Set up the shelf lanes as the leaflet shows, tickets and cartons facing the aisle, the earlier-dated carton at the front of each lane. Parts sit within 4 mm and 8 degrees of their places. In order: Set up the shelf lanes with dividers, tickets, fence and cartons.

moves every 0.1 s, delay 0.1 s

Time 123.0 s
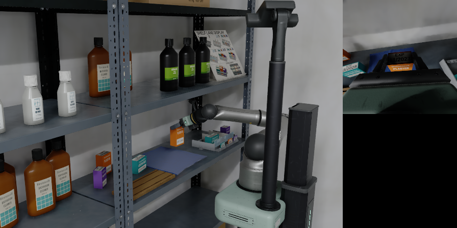C514 R510637731431548555562500578067e639624696

R528501545498500498500e514494490
R527501546498500497500e510495493
R527502546e506495495
R528501546499500498500e504498497
R529500545499499498500e503501498
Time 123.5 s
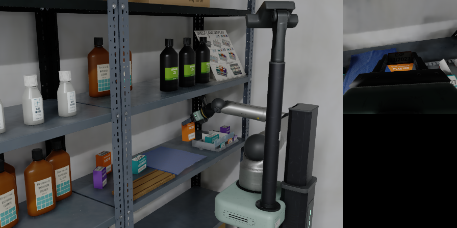C514 R525638756433553552562500578067e647621691

R529500544e499505501
R532498543501498500500e501511500
R534496541501497502500
R536495538503496504500e501520500
R539493533504495505500e499525501
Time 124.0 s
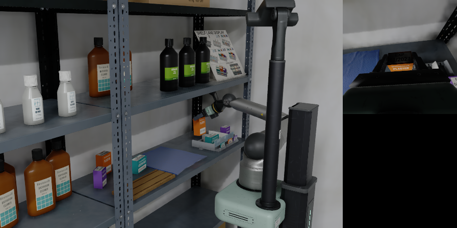C514 R542637781432553550559501581067e647625692

R542492528505495506500e501528498
R544494522505495506500
R541503512503498503500
R534508503500502500500
R523512497498504498500
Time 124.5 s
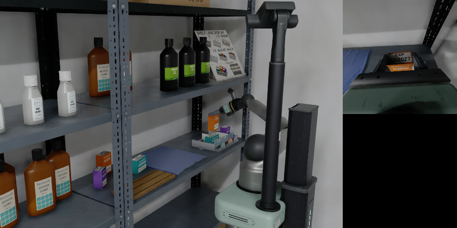C514 R565635795423543547552500585067e649638690

R513513495498505496500
R505507496
R501501499499501499500
hold
R500500500
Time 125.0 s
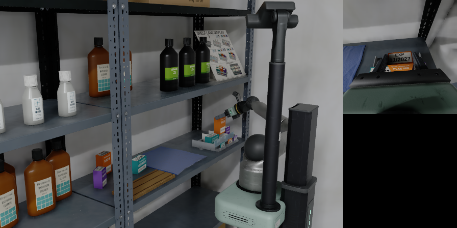C514 R572640793428547551557500582067e653637686

R500501500
R500508500
R500516500
R500521500
R500522500
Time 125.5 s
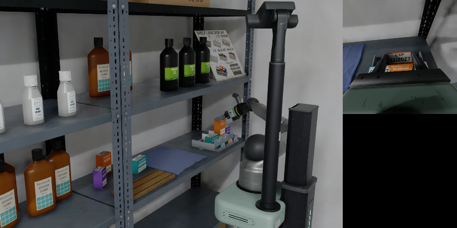C514 R572643793428547551557500582067e653639686

R500521500
R500518500
R500513500
R500509500500499500519
hold
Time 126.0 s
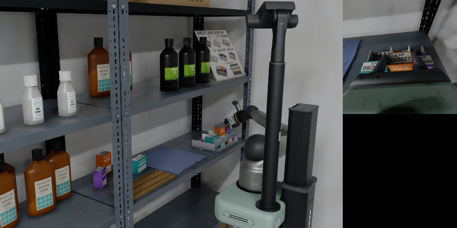C514 R572654793428547550557500582067e653645684

hold
hold
hold
hold
R500489500
R498480498e500493501
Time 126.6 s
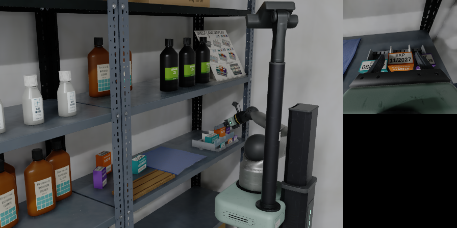C514 R572655793427547550557500582086e653646685

R489484490e502492500
R479494482499499498500e504491498
R469498472498498497500e504488499
R462499466497498496500e504485499
R460500463497498496500e502483501
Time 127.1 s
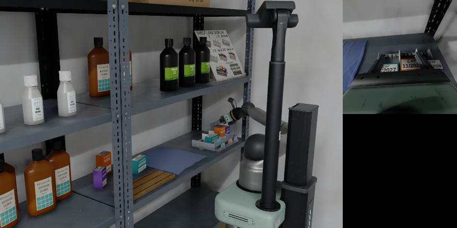C514 R563649786428550548556500583086e655640684

R460500462497498496500e499483503
R460501462497498496500e495483506
R460503462498497496507
R460504462498497496500
R460503462497498496505e488485511
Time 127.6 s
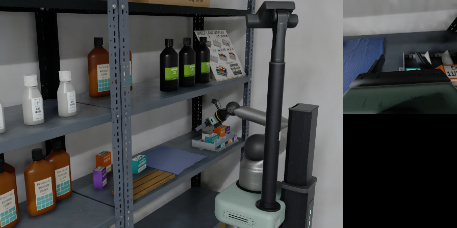C514 R541649764431558543552500585093e654631686

R460504462497498496500e484487513
R461505463497498496506e482488514
R461505462497498496500e477488516
R460504462498498496505e473487517
R461504462498498496500e470486517
